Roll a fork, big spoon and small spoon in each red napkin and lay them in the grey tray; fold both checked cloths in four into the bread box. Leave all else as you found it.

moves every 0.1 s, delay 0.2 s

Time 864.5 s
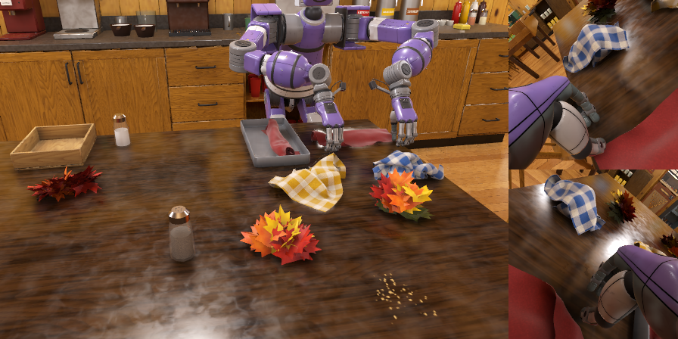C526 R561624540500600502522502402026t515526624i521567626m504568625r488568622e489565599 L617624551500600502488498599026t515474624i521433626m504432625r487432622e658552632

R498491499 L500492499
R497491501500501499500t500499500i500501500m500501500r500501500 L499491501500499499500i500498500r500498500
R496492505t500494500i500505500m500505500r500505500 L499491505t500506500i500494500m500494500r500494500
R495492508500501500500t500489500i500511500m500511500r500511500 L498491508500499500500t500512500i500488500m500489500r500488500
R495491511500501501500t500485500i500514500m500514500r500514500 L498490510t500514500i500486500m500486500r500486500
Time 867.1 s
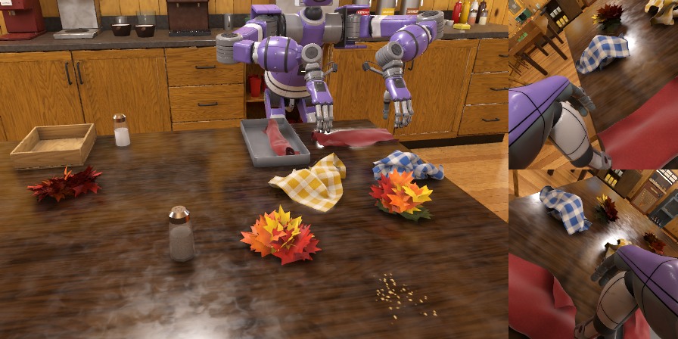C526 R554611554500600500517500401070t515504625i521589626m504589625r487590622e478558603 L614611564500600501482499598070t515495624i521411626m504411625r487410622e664544638

R497509517 L497508516
R498509514 L497509513
R499510509 L499510509
R499511505 L500511505
R500511502 L499511502
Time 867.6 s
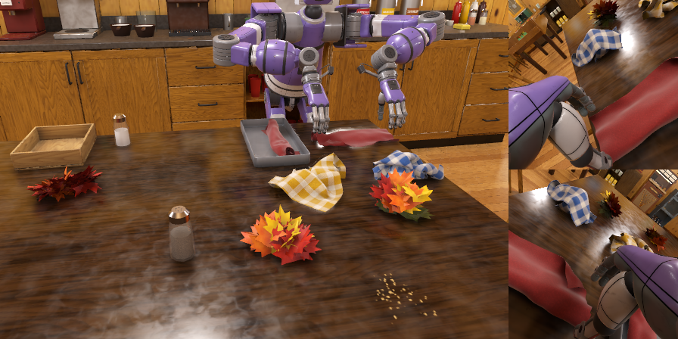C526 R553615562500600500517500401070t515504625i521589626m504589625r487590622e475561605 L613615572500600500483500598070t515495624i521411626m504411625r487410622e667546641

R500511501 L499511501
R500511500 L500511501
R500510500 L500510501
R500509501 L500509500
R500508501 L500508500e498501497
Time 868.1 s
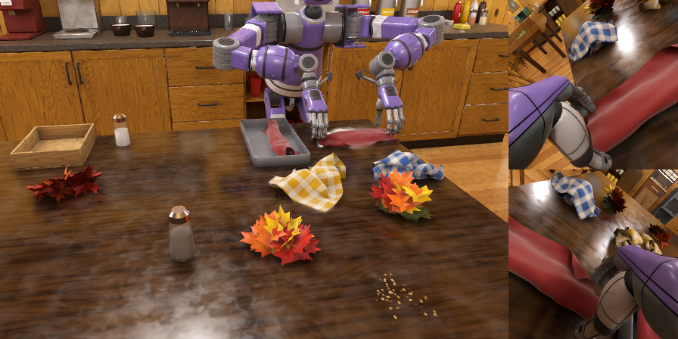C526 R553621564500600500517500401070t515504625i521589626m504589625r487590622e475564606 L613621574500600501483499598070t515495624i521411626m504411625r487410622e667549641

R500506500e501501498 L500506500
R500504500 L500504500
R500501500
R500501500 L500501500
L500501500
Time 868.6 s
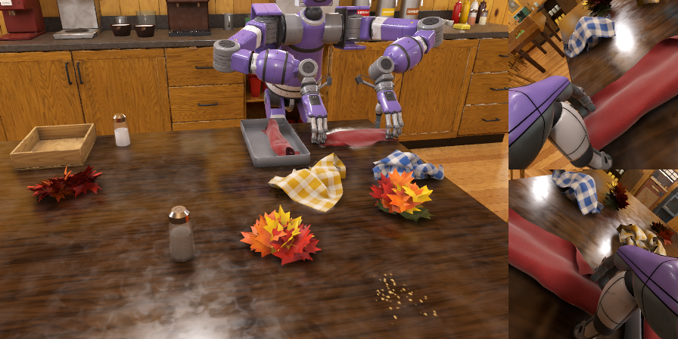C526 R553625564500600500517500401070t515504625i521589626m504589625r487590622e475566605 L612625574500600501483499598070t515495624i521411626m504411625r487410622e666551640

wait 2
Rt500502500i500499500m500498500r500498500 Lt500498500i500502500m500503500r500502500
Rt500504500m500499500r500494500 Lt500495500i500501500m500501500r500505500
Rt501512500i500494500m500496500 Lt501490500i500503500m500502500r500505500
Rt500501500i500501500m500499500r500499500 Lt500498500i501500500r500502500
Rt500507500i500496500m500496500r500496500 Lt500500501i500502500m500503500r500501500
